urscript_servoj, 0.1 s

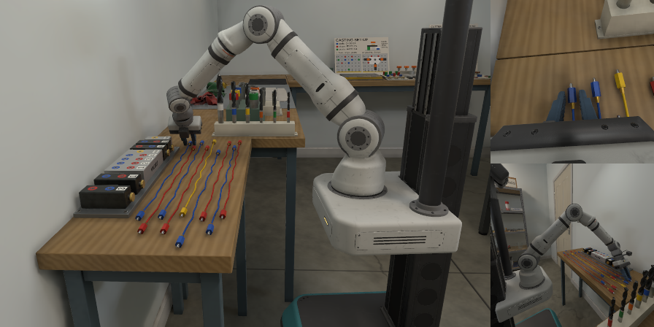R joints 25 39 93 -51 46 -74, 576 -373 16, -5 -59 -81, -100 8 0, 23. Torso joints 362. Base. Camera 397 1028 411, -2 -94 -33, -100 2 -2
servoj([0.4314, 0.6854, 1.6298, -0.8838, 0.8000, -1.2891])
rq_move(201)
set_torso([0.362])
set_base([0.000, 0.000, 0.0000])

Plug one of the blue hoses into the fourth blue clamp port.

servoj([0.4332, 0.6942, 1.6308, -0.8884, 0.7935, -1.2823])
